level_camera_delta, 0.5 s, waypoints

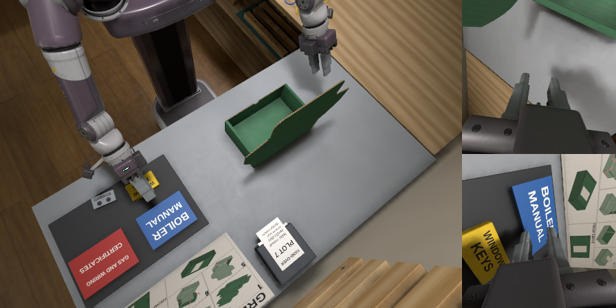R -210 695 135, 43 69 -59, 40 -73 -56, 25. L 305 650 524, 39 85 -36, -62 53 58, 30. Base. Camera 1607, 3 94 34, 100 -3 0

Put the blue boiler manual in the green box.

R509562486500500501500 L500500499 B500500500
